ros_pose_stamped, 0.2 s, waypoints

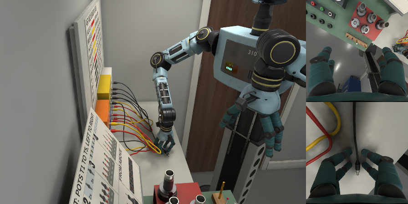R 301 -218 815, 0 -2 -100, -99 13 0, 19, tips 19 -18 131, 19 17 131, -19 20 131, -19 -20 131. L 470 271 1305, 0 0 -100, 0 -100 0, 112, tips 19 66 131, 19 -66 131, -19 -66 131, -19 66 131. Base. Camera 952 484 1646, -54 -68 -49, -80 60 5
right_pose: {position: {x: 0.3012, y: -0.2184, z: 0.8151}, orientation: {x: 0.661, y: -0.751, z: 0.009, w: 0.007}}
right_gripper: {position: 0.0193}
right_thumb: {thumb_x: 0.0188, thumb_y: -0.0181, thumb_z: 0.1310}
right_index: {index_x: 0.0186, index_y: 0.0175, index_z: 0.1309}
right_middle: {middle_x: -0.0186, middle_y: 0.0198, middle_z: 0.1309}
right_ring: {ring_x: -0.0186, ring_y: -0.0202, ring_z: 0.1311}
left_pose: {position: {x: 0.4702, y: 0.2709, z: 1.3050}, orientation: {x: 1.000, y: 0.000, z: -0.001, w: 0.001}}
left_gripper: {position: 0.1117}
left_thumb: {thumb_x: 0.0186, thumb_y: 0.0661, thumb_z: 0.1310}
left_index: {index_x: 0.0186, index_y: -0.0661, index_z: 0.1310}
left_middle: {middle_x: -0.0186, middle_y: -0.0661, middle_z: 0.1310}
left_ring: {ring_x: -0.0186, ring_y: 0.0661, ring_z: 0.1310}
base: {forward: 0.0000, left: 0.0000, turn_left: 0.000}

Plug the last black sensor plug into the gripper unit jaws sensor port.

right_pose: {position: {x: 0.3008, y: -0.2185, z: 0.8080}, orientation: {x: 0.660, y: -0.751, z: 0.013, w: 0.013}}
right_gripper: {position: 0.0130}
right_thumb: {thumb_x: 0.0188, thumb_y: -0.0135, thumb_z: 0.1309}
right_index: {index_x: 0.0186, index_y: 0.0135, index_z: 0.1308}
right_middle: {middle_x: -0.0186, middle_y: 0.0126, middle_z: 0.1311}
right_ring: {ring_x: -0.0186, ring_y: -0.0120, ring_z: 0.1313}
left_pose: {position: {x: 0.4716, y: 0.2707, z: 1.3049}, orientation: {x: 1.000, y: 0.000, z: -0.001, w: 0.000}}
base: {forward: 0.0002, left: -0.0001, turn_left: 0.001}
